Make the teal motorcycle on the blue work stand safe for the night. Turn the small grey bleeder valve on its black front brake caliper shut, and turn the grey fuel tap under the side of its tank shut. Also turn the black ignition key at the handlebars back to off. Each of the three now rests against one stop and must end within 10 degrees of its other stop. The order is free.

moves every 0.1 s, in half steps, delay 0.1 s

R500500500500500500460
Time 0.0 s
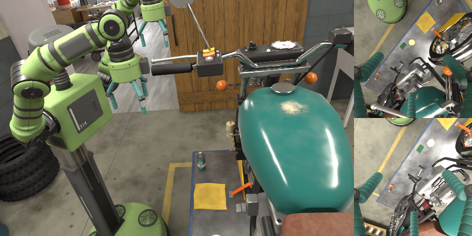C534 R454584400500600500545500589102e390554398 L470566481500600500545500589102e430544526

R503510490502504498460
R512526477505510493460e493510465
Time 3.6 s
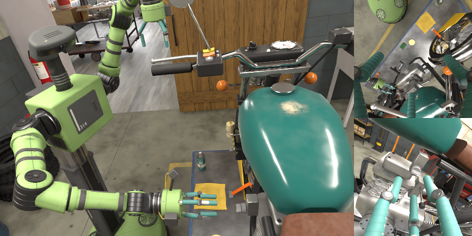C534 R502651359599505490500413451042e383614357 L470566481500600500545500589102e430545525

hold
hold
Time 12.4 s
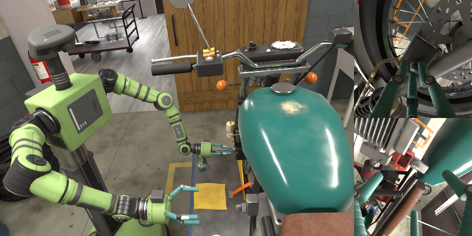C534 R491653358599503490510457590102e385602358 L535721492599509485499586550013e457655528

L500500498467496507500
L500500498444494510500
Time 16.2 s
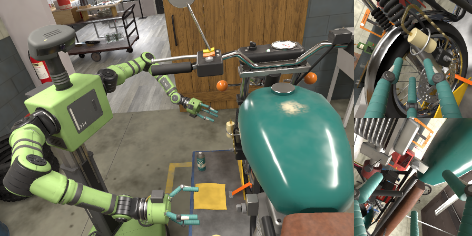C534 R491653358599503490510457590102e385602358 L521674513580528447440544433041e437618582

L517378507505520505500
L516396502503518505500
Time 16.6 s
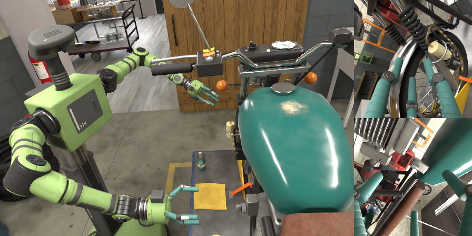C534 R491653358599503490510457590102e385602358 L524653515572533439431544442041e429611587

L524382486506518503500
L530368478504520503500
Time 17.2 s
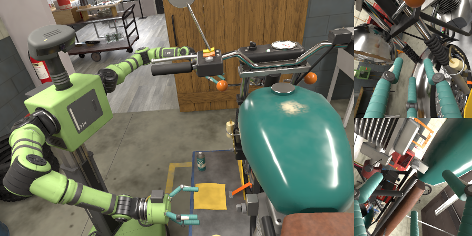C534 R491653358599503490511457590102e385602358 L531621510560537429421545457041e434610584

L536376451502520502500
L535380443500520500500
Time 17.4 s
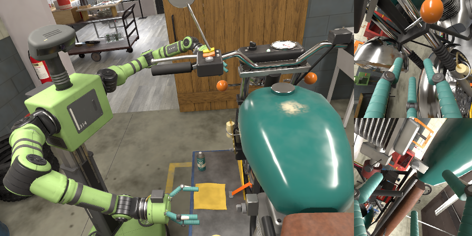C534 R491653358599503490511457590102e385602358 L534609506555538426419544462041e442613578

L536382435500520498500
L535386427499518496500
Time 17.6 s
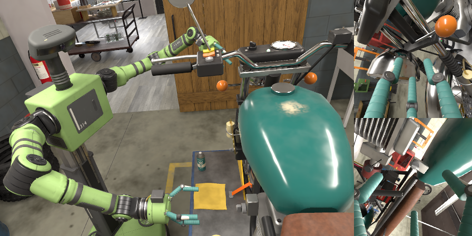C534 R491653358599503490511457590102e385602358 L538599501550538422416544467041e451614570

L534390420497518495500
L533402418495514495500
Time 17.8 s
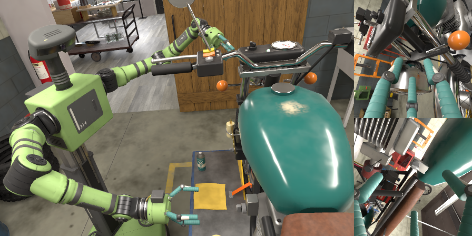C534 R491653358599503490511457590102e385602358 L541588495546537419415545472041e459611559

L528414421495512493500
L524432433495508493500
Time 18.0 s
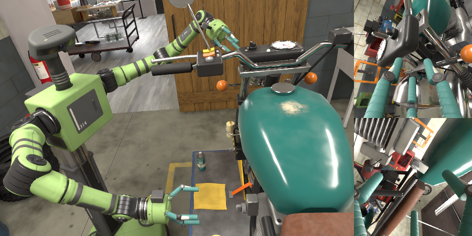C534 R491653358599503490511457590102e385602358 L543580487542535416414545476041e465604549

L518450448495506493500
L511472469
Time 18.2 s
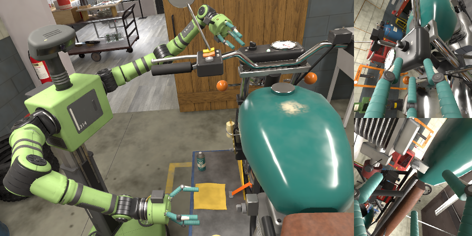C534 R491653357599503490511457590102e385602358 L545574481540533415414547478041e467598540

hold
hold
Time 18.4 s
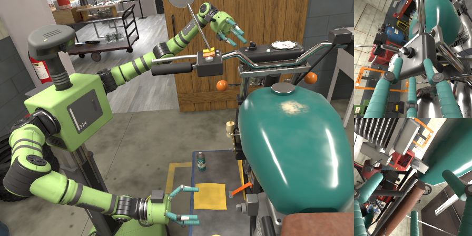C534 R491653357599503490510457590102e385602358 L546571478540532414415548478041e467595536

hold
hold
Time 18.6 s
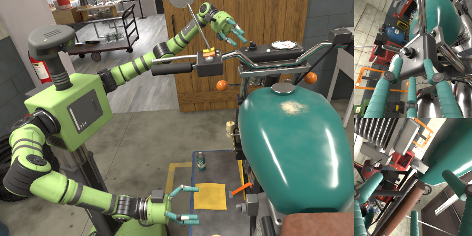C534 R491653358599503490510457590102e385602358 L546571478540532414415548478041e467594535

hold
hold
R500496500 L500496500
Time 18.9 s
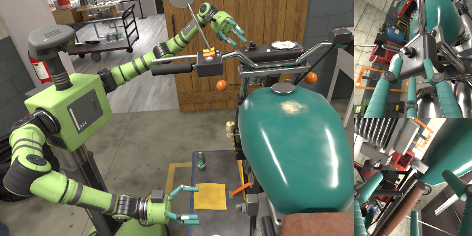C534 R491653358599503490510457590102e385602358 L546571478540532414415548478041e468595535

R500484500e500484500 L500484500e500482500
R500466500e500466500 L500466500e500462498
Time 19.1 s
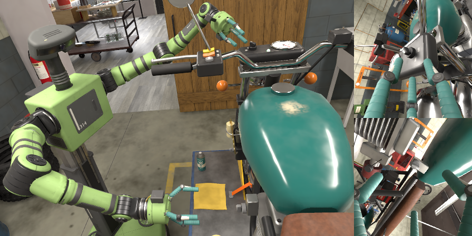C534 R491653358599503490510457590102e385602358 L546571478540532414415548478041e467595535

R500450500e498452500 L500450500e499448496
R498444502e498448500 L500444500e499442492
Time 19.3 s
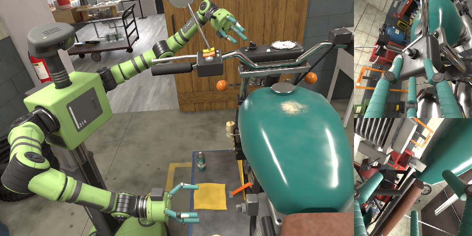C534 R491649357599503490510457590102e385599358 L547568478540532414415548478041e467592535

R498448502e498452500 L498450500e501448496
R500462500e502460500 L500462500e501462504
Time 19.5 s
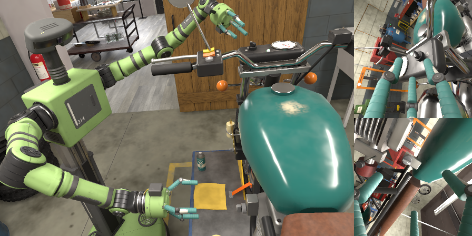C534 R491644358599503490510457590102e385595358 L546563478540532414415548478041e467587535

Re504478501 Le503482509
hold
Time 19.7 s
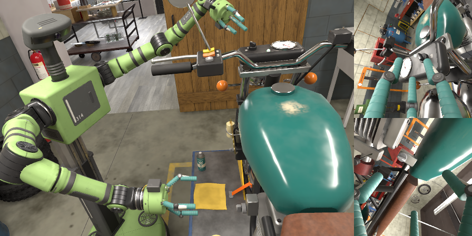C534 R491641358599503490511457590102e384591358 L546559478540532414415548478041e467583535

hold
hold
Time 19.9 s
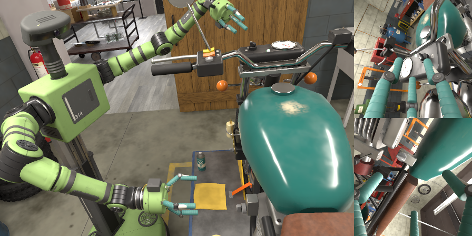C534 R491641358599504490511457590102e385590358 L546559478540532414415548478041e467582535

hold
hold
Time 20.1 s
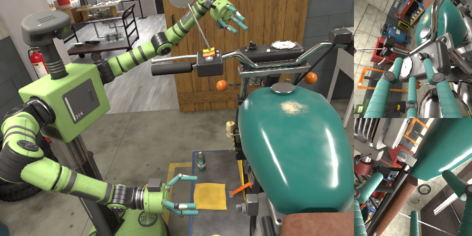C534 R491641358599503490510457590102e385590358 L547559478540532414415548478041e467582536

L510516475500500500484
L521534453
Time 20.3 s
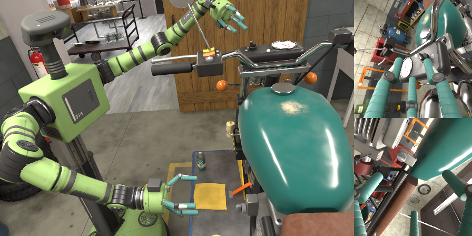C534 R491641358599503490510457590102e385590358 L546559478540532414415548478041e467582535

L533550432
L533550428
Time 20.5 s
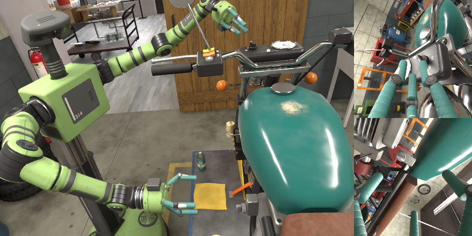C534 R491641358599503490510457590102e385590358 L548562474540532414415548478025e468583533

L527538443
L516524462
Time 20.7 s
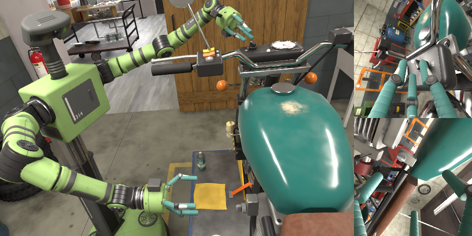C534 R491641358599504490511457590102e385590358 L551567467540532414415547478025e469584529

L507510483498500500500
L503504492498500500474
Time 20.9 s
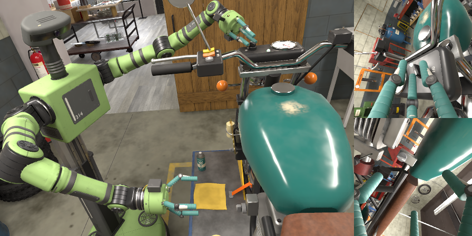C534 R491641357599503490511457590102e385590358 L553569464540532414415548478025e469584526

L502500498500498500500
L502500498500492500500
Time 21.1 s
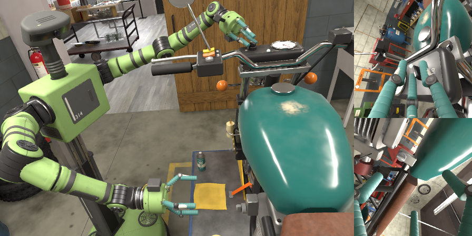C534 R491641358599503490510457590102e385590358 L553569464540531414415547477020e470584525

L496496497500486500500
L497496495500476500500
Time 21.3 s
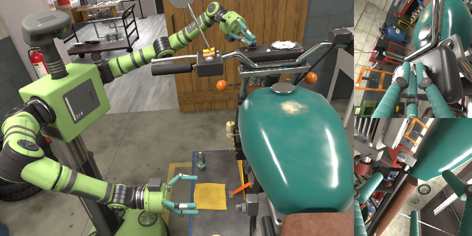C534 R491641358599504490511457590102e385590358 L554570464542532415415547476012e470585526

L497496495500468500500
L497496495500460500500
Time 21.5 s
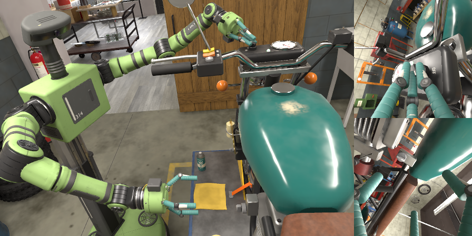C534 R491641358599503490510457590102e385590358 L553570464549532419417547469012e470588529

L497496495500454500500
L497496495500454500500
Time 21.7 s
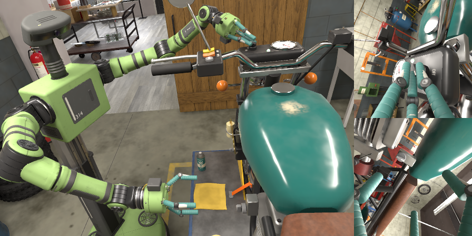C534 R491641358599503490510457590102e385590358 L553570464559532426422547459012e469590533

L497496495500454500500
L497496495500454500500
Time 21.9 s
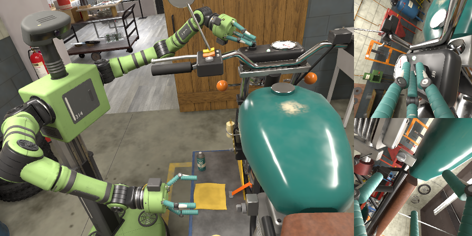C534 R491641358599503490510457590102e385590358 L553570464569532435429547448012e469591537

L497496495500454500500
L497496495500454500500
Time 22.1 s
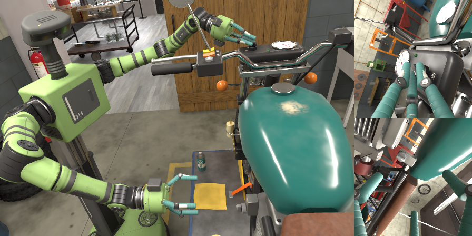C534 R491641358599503490510457590102e385590358 L553570463578532446437547438012e469590537

L497496495500454500500
L497496495500454500500
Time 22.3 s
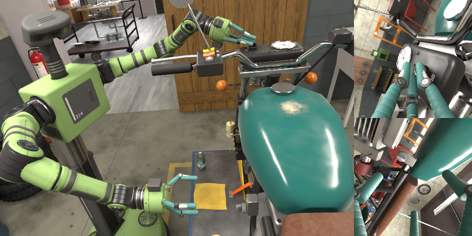C534 R491641358599503490511457590102e385590358 L553569463585532457447547430012e469589535

L499496496500454500500
L499496496500454500500
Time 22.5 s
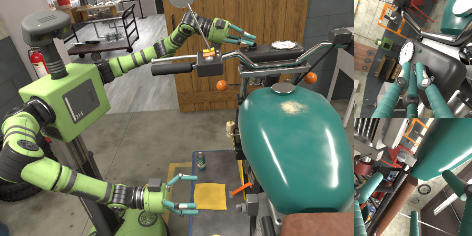C534 R491641358599504490511457590102e385590358 L553569463590532470458547423012e469588532

L498496498500460500500
L498496498500468500500
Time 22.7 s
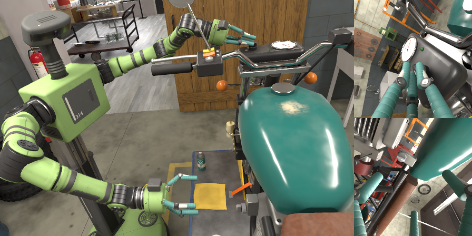C534 R491641358599503490511457590102e385590358 L553569463593531483469547417012e470587527

L498496498500480500500
L498496498500488500514
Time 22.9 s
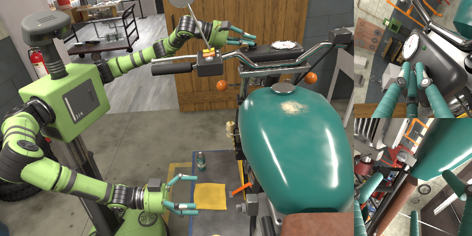C534 R491641358599504490511457590102e385590358 L553569463595531492477547415012e470585523

L496496499
L494496499
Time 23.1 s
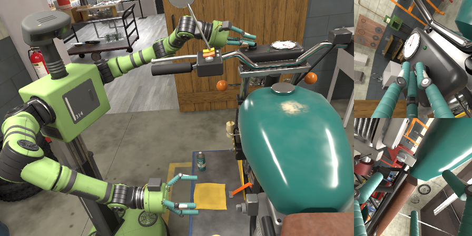C534 R491641358599503490510457590102e385590358 L553569463595531494479547414018e470585521

hold
hold
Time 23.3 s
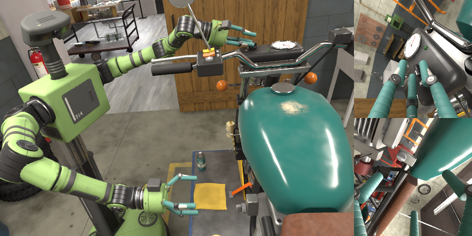C534 R491641358599503490510457590102e385590358 L552568462595531495480547414026e470584520

L502504502500498502500
L502502502
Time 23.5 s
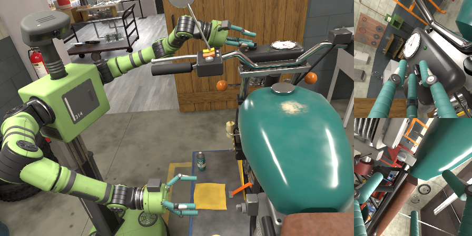C534 R491641358599503490510457590102e385590358 L552569462595531495480547414026e470584520

hold
hold
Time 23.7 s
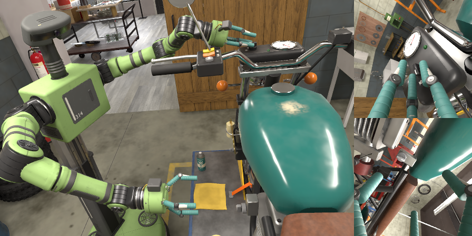C534 R491641358599503490510457590102e385590358 L552569463595532495480547414026e470584520

hold
hold
